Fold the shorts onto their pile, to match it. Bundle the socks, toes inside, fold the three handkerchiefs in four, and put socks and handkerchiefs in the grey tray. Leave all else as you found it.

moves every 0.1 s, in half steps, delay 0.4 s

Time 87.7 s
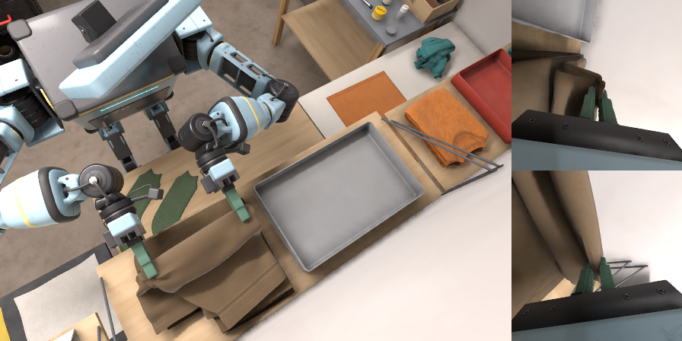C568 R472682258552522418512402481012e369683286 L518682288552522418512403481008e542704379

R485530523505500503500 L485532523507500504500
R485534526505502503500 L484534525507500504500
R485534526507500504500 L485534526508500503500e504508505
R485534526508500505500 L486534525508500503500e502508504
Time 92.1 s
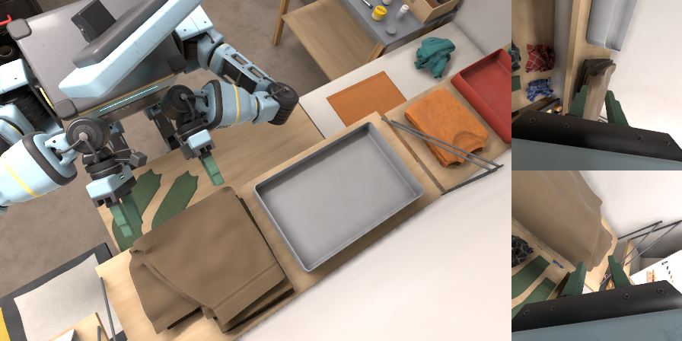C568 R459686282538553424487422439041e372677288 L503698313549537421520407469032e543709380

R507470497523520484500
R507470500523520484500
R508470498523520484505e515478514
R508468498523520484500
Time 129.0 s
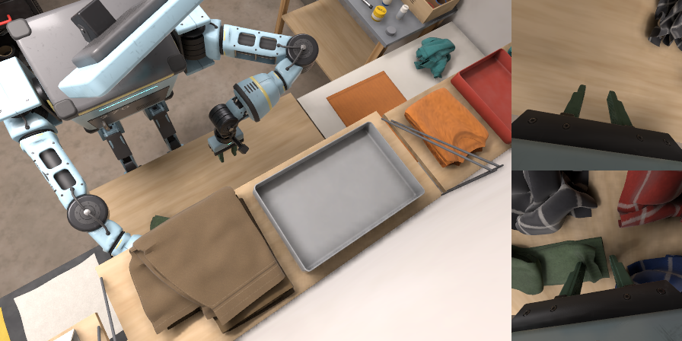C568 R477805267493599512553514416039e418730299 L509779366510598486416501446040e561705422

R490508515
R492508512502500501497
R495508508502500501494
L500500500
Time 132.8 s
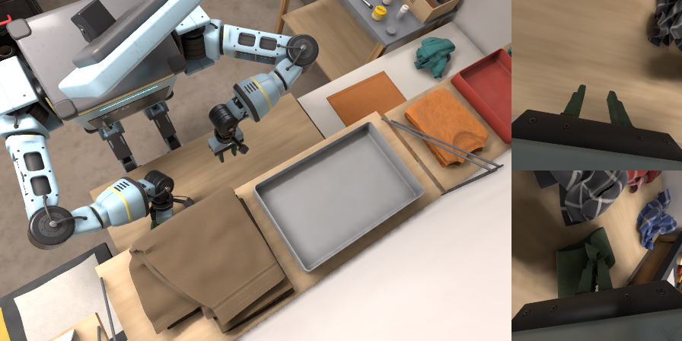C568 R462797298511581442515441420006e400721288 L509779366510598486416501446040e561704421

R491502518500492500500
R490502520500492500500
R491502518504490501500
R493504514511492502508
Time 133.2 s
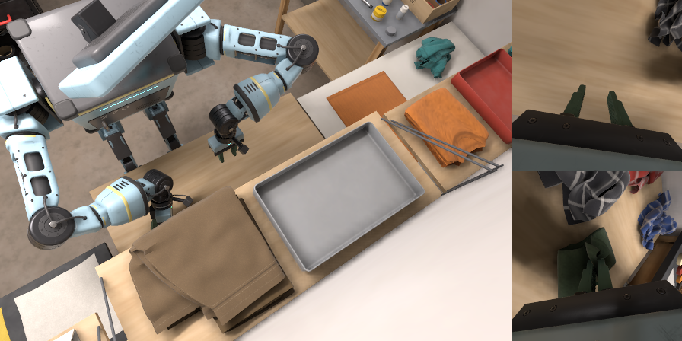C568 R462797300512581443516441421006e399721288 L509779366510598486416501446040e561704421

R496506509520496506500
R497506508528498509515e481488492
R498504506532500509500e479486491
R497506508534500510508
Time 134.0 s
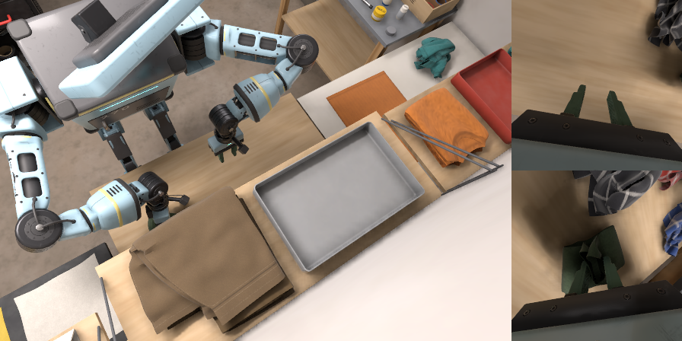C568 R459798305510593464526463411032e394719286 L509779366510598486416501446040e561705421

R498498511534500510500
R494498520531500508500
R491498525523500505500
R489498528514500504500
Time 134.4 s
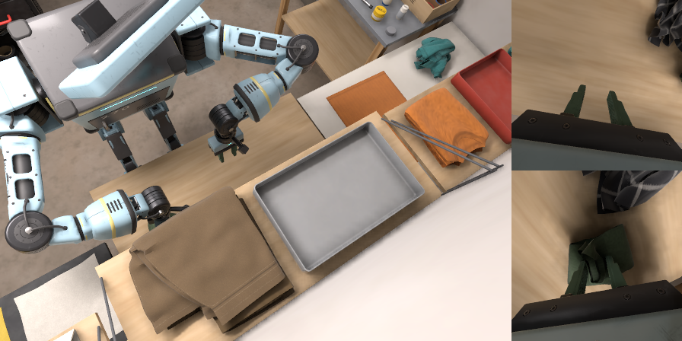C568 R459799306503599490528490405033e389719284 L509779366510598485416501446040e561705421

R489498531e500498500
R490500534e503494499
R491500532
R491494528
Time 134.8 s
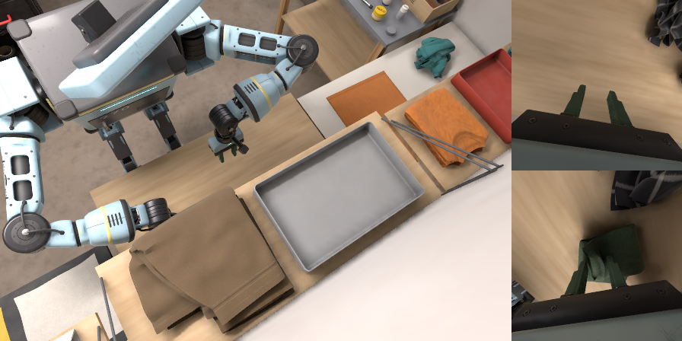C568 R457798311498599510528511405033e387721284 L509779366510598486416501446040e561705421

R493480522
R495464516500500500506
R496446509494502498500
R498440506488500497500
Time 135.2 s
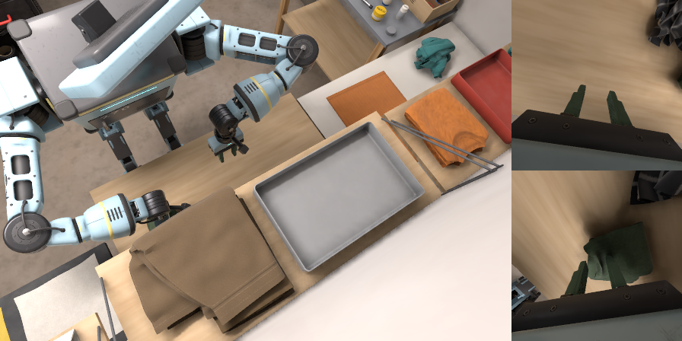C568 R455798318497599512528512405033e388721284 L509779366510598486416501446040e561705421

R501462503489500498500
hold
hold
hold
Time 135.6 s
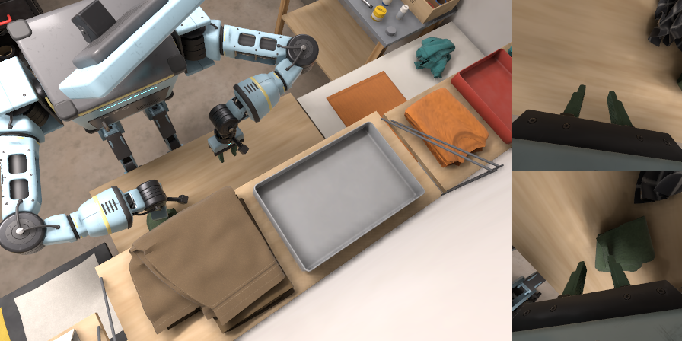C568 R454788321498600508528508404039e387717284 L509779365510598486416501446040e561705421

hold
R499500502
hold
hold
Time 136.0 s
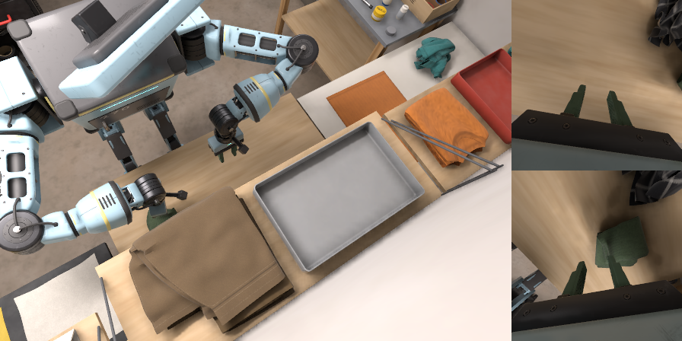C568 R454786321499600505528505404039e388714283 L509779366510598486416501446040e561705421

R498500499 L499500497502502501500
R497498498500498500500 L498500489502506501500
R493498496500496500500 L494500480503514502500
R489498491498492499500 L490504465506522502500
R484498487498490499500 L487506454508528503500
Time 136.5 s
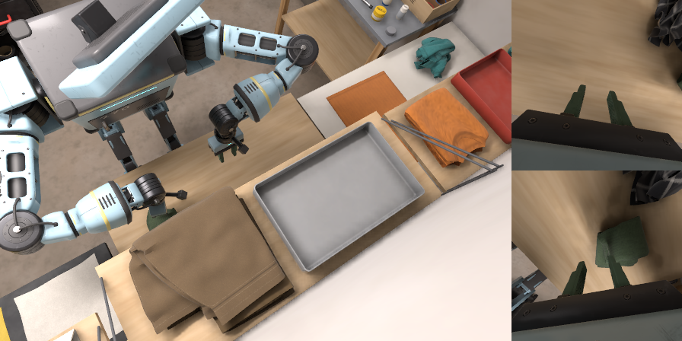C568 R454786321499600505528505404039e387714283 L509779366510598486415501447040e561705421

R482496484498490499500 L485508450508530503500
R482496484497490498497e479488496 L486510448508530503500e481492445
R483498482497492498500e478488497 L486512448508530503500
R480500480497492501500 L486512448506530502500
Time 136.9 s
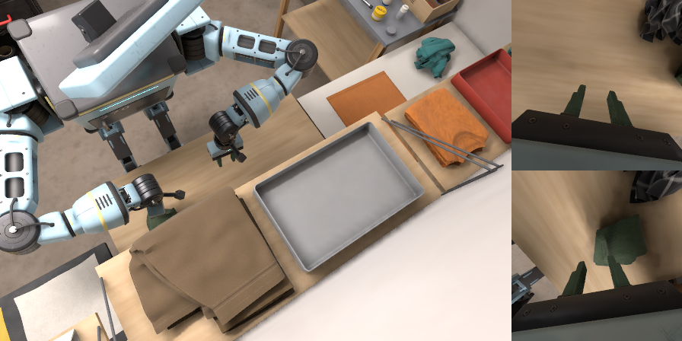C568 R452785320499600504532504405039e386714283 L508780359507599488409501458040e560704416

R478502479497490501500 L486514448508530503500
R479500477498490499500 L486514445508530503500
R480500475498488499500 L486516445506532502500
R480500472498486499500 L486518445504532501497
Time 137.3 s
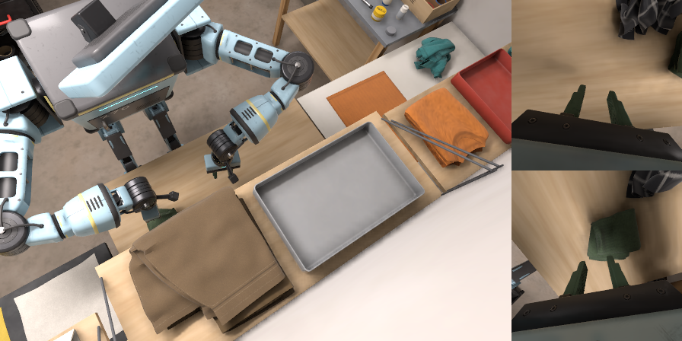C568 R448784316500600502539502408036e381712282 L505782348503600494402501480040e556703404

R479502470500482500500 L485520442503530499500
R480506465500478500497 L483524441500530500500
R479508460500476500500 L483528441497532501500
R480508458500478500500 L485532442498530499497
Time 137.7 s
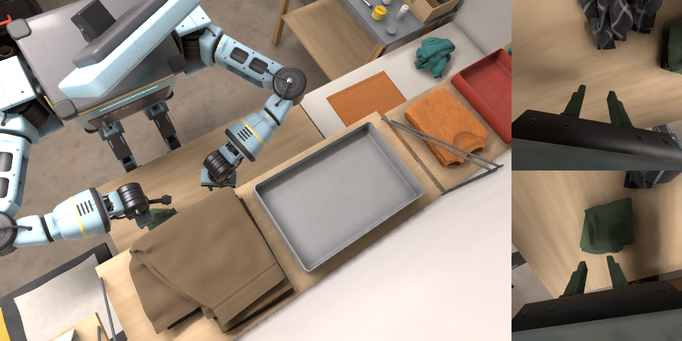C568 R443785311500600501547500412036e374711282 L502786336500600500400500504040e551705392

R484508463500482500500 L488526452498524499500e467514462
R487508472500486500500 L491518466500518500500
R494504487 L495510482
L498504496
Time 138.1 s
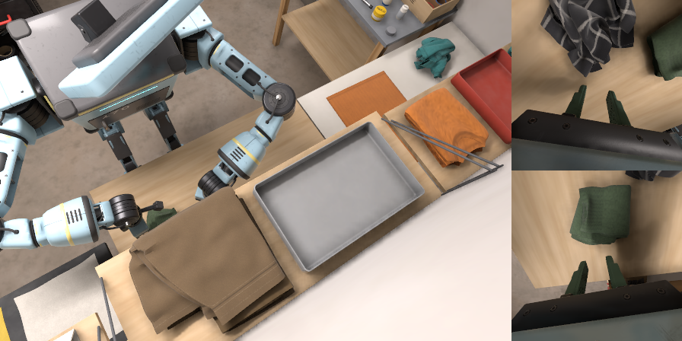C568 R438786302500600501561500421033e367711282 L498791323500600500404500528034e544710381

L502500501497500501500
hold
L500500500500500500500
hold
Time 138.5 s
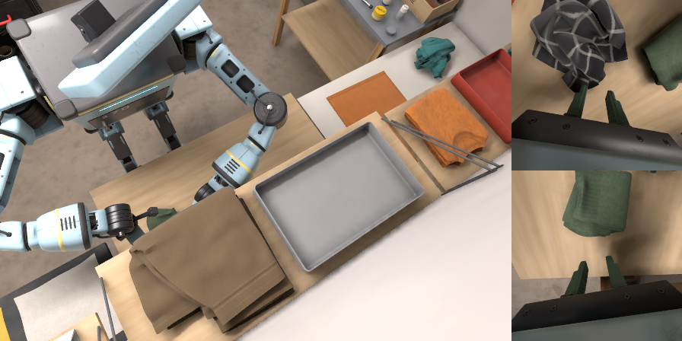C568 R436787297500600501567500426033e363711282 L497795316500600501408500538034e538712375

hold
L500502500500494500500
L502504501501486498497
L502508501499476497500
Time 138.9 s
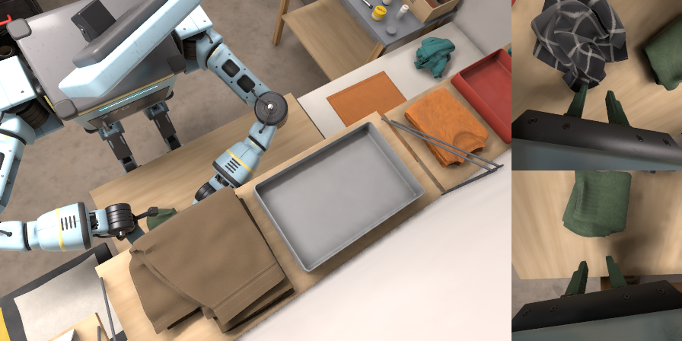C568 R436787297500600501567500426033e363711282 L497795317500600500408500539034e539712375

L502512501499470497497
L502518501499468497500
L502520501499468497500
L502520501499468497500e494506494
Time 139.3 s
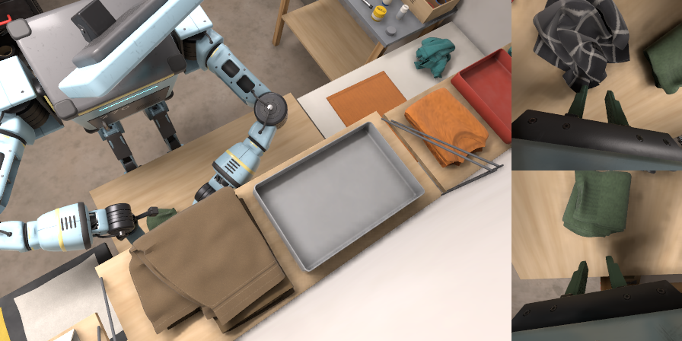C568 R436787298500600501567500426033e363711282 L497795317501600500406501534032e538713375

Re503492499 L500522500501472498500
L500528500500482500500
L500532500
L500526500
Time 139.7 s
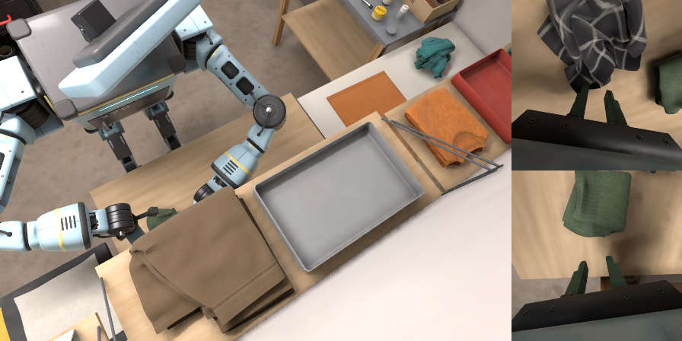C568 R436787297500600501567500426033e363711282 L497800317503600500400503507029e538715374

L500518500
L500510500
L500510500500500500500
hold
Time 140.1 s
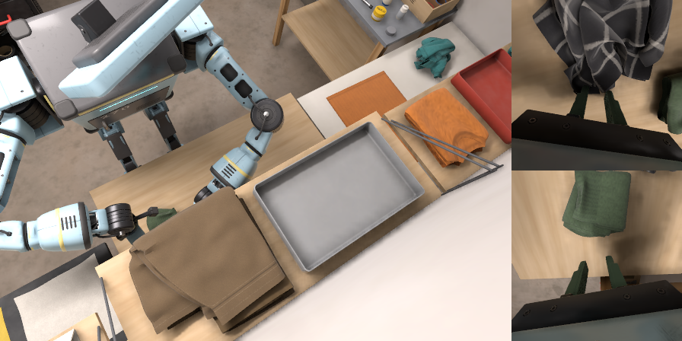C568 R436787297500600500567500426033e364710282 L497806317503600501400503496029e536718373

hold
L503510502502500501491
L506510502502500501484
L509510501
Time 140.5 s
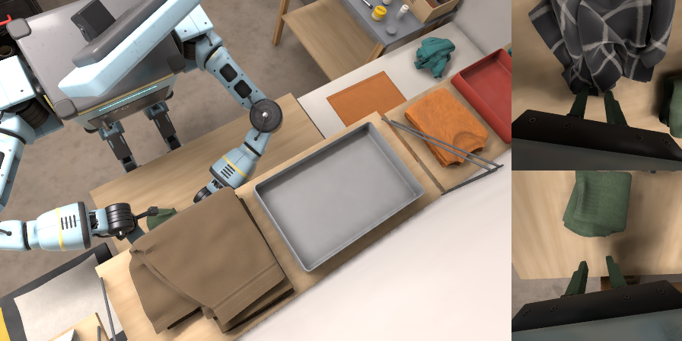C568 R436787298500600500567500426033e364710282 L497806317504600500400504496029e536719373

L506510502501502503493
L508510503
L505510503501500503495
L508512503502500501500
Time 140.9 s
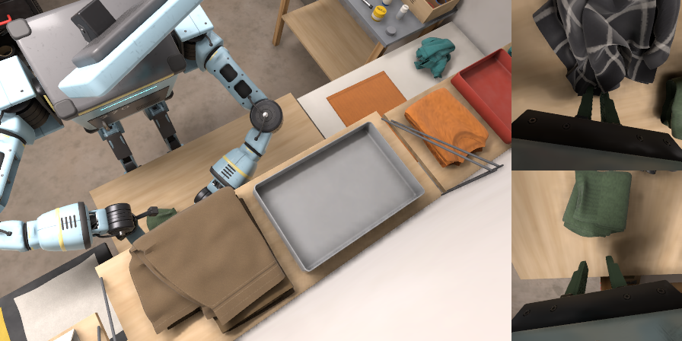C568 R436787298500600501567500426033e364710282 L498806317505600500400505495014e536719373

L506512502
hold
hold
L505512503
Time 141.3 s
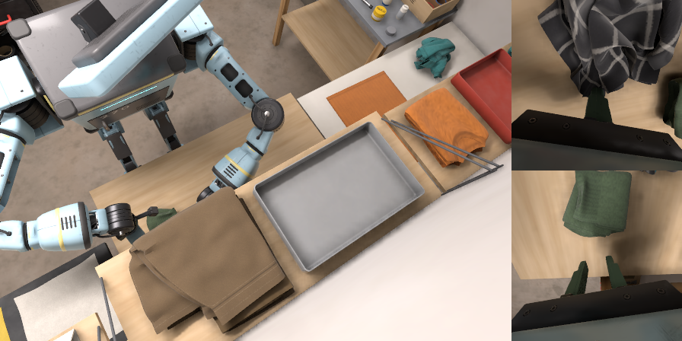C568 R436787298500600501567500426033e364710282 L500806317504600499400504496000e537719374

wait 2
L505504503503500499510
L505496503503500499513
L502486501500500500500
L497474501500500500514
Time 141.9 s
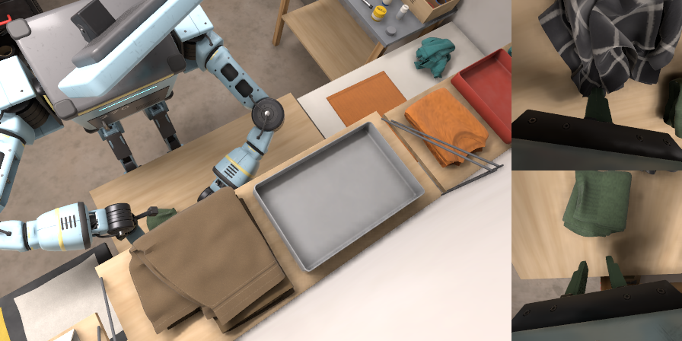C568 R436787298500600501567500426033e364710282 L500806317504600500400504496000e537719375

L491470499
L487474498500500500506
L487480498e495482492
L490486501
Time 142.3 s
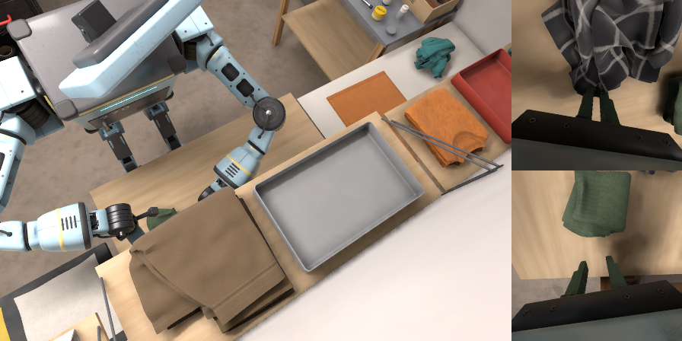C568 R437787297500600501567500426033e364710282 L501804317504600500400504496020e538718375

L494494501
hold
hold
L503500499499508497500
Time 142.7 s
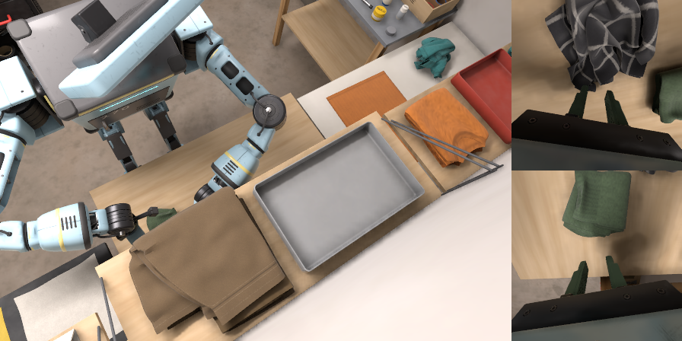C568 R436787297500600501567500426033e364710282 L498799317504600500400504496031e538714374

L506500499498516496500
L508502498497522493500
L512502500497528493500
L513502499495530492500
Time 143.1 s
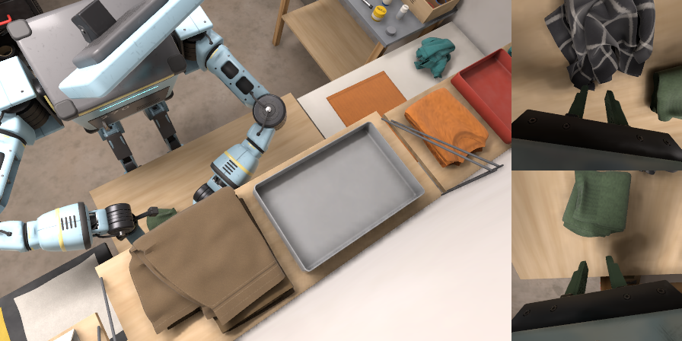C568 R436787297500600501567500426033e364710282 L498798317504600500400504496031e538714374

L511502498497530491500
L510504499497532491500
L508504498497532491500
L508506498497530491500e500490500
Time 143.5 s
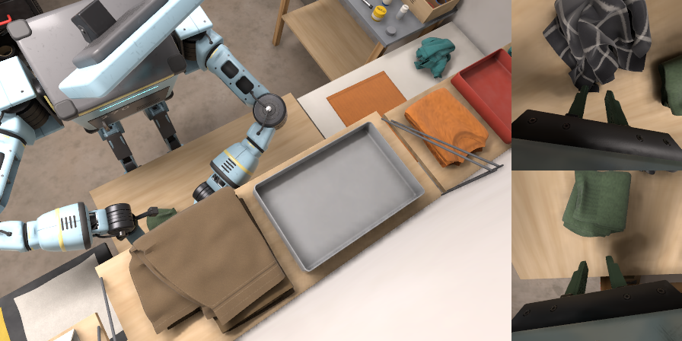C568 R436787297500600501567500426033e364710282 L500798317509600497402509515031e538713374

L507506497495530492500
L507506497495532492500
L506508499497532491503
L503508499497530491500
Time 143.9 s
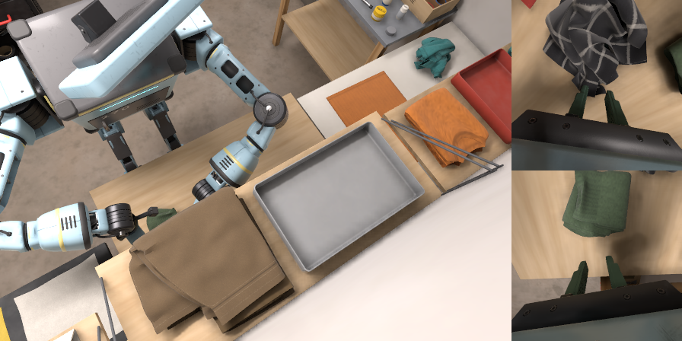C568 R436787297500600501567500426033e364710282 L502799316514599492409517538031e538712375

L501510498495528492500
L503516499497522493500
L502522501498516496500
L500520500e494506494
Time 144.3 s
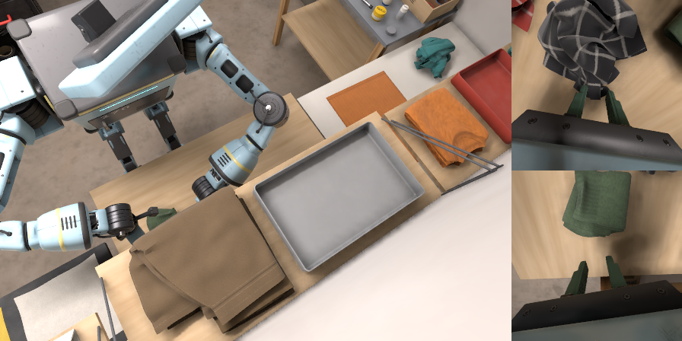C568 R436787297500600501567500426033e364710282 L503801316518597485422524558034e538711375

L501516498
L500512500501500498497
hold
L503510499500500500503
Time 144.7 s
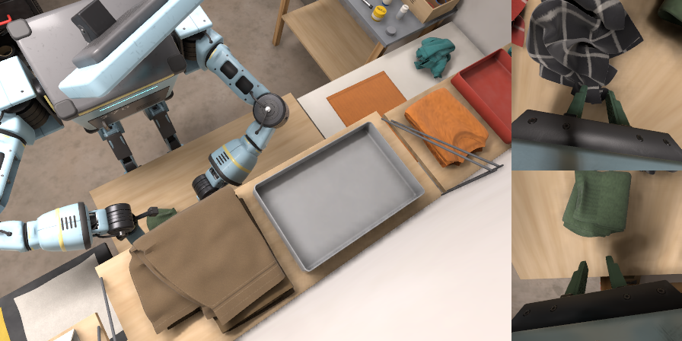C568 R436787297500600501567500426033e364710282 L503805316519596480433528569034e538712375

hold
L500510500500498500500
hold
hold
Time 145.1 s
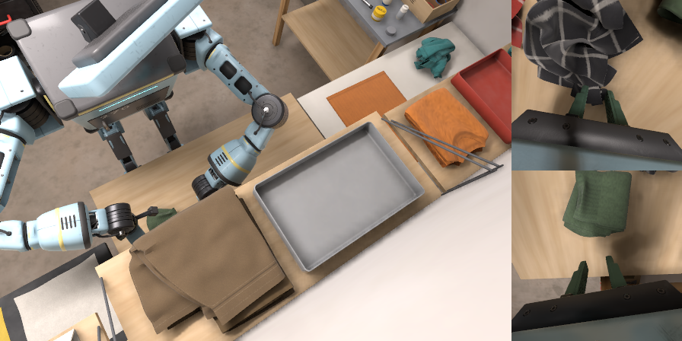C568 R436787298500600500567500426033e364710282 L503805316520596480433528569031e538712374

L503510514500504500500
L503510528500510500500
L505510537500510500500
L505510539501510498500
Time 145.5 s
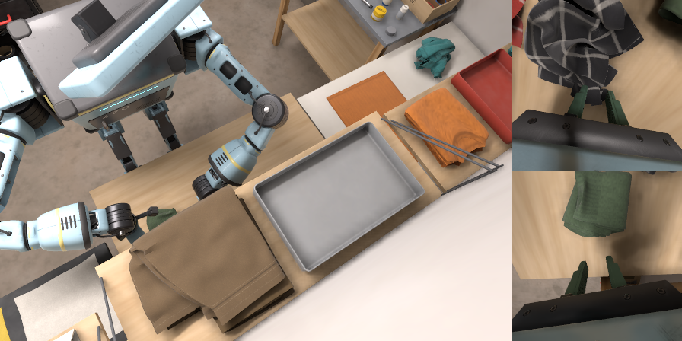C568 R436787298500600501567500426033e364710282 L503805315519596480433528569033e538712374

L506510538501510498500
L505510537501510498500
L506510538501510498500
L506510538500510500500
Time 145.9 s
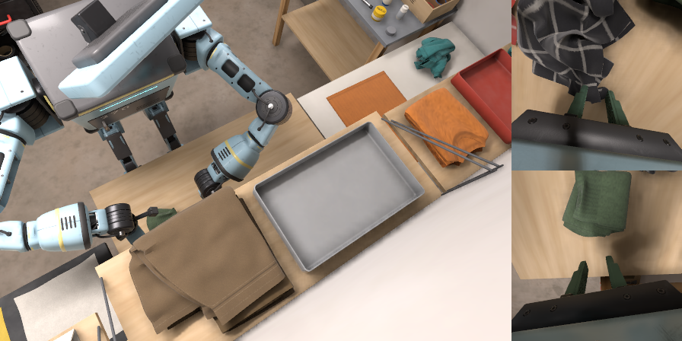C568 R436787298500600501567500426033e364710282 L504805321518596479438528573033e541711377

L506510538500510500500
L505510537503510499500
L504510524503506499500
Le498498499
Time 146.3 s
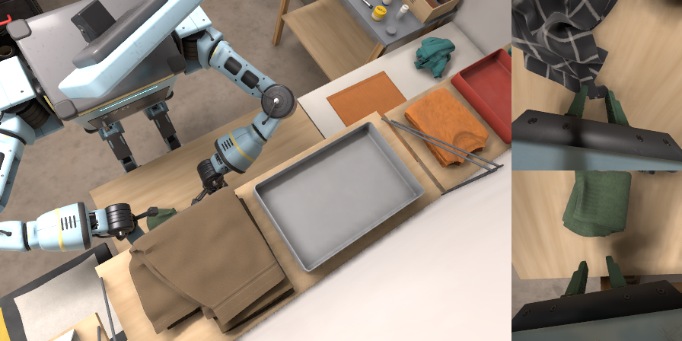C568 R436787297500600501567500426033e364710282 L505805328516596477444528578033e544710382

hold
L502510504501500498500
hold
L502510504499502497509
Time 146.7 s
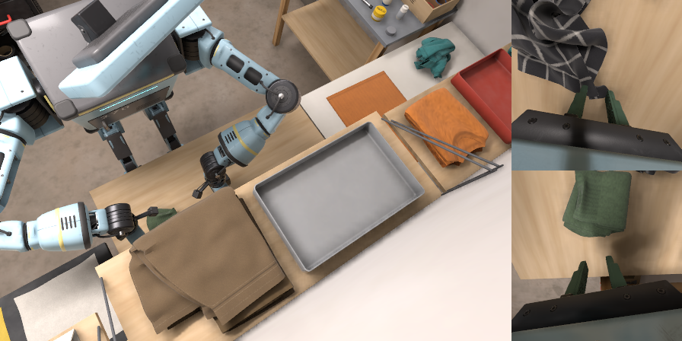C568 R436787298500600501567500426033e364710282 L505805333514596476448528581033e547710386

L503508499493508496500
L505504496490512493520e506514509
L506506494498508496500
L508512495506502502503
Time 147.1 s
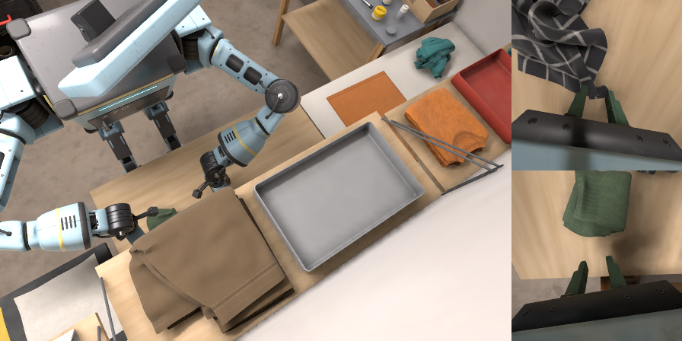C568 R436787298500600501567500426033e364710282 L505805333515596476449528581033e547709386

L509514494517500507500
L508518495527500513500
L505518496529500514500
L505516496526500515500
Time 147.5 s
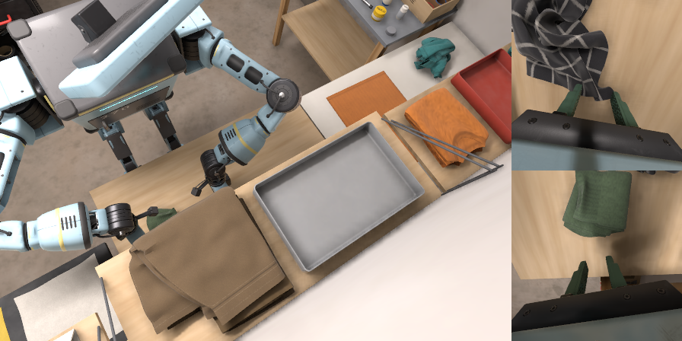C568 R436787298500600501567500426033e364711282 L505804332515595472455532583055e548709387

L504514498520500510500
R500500500 L503510499511500505510
L499508504
L496506509502500501518
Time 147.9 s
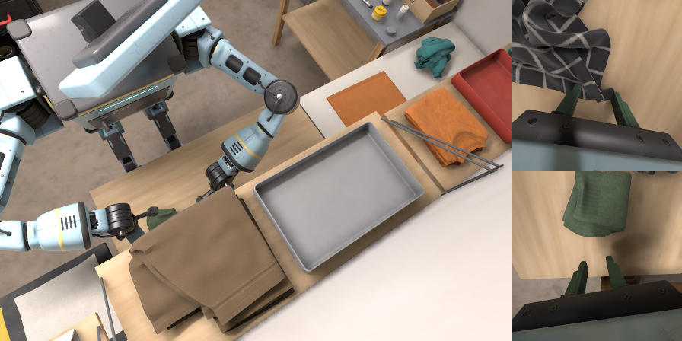C568 R436787298500600500567500426033e364710282 L506806331505599491453510588056e546708384

L494506513
L494506513500498500511
L494506513
L494506513498500499510
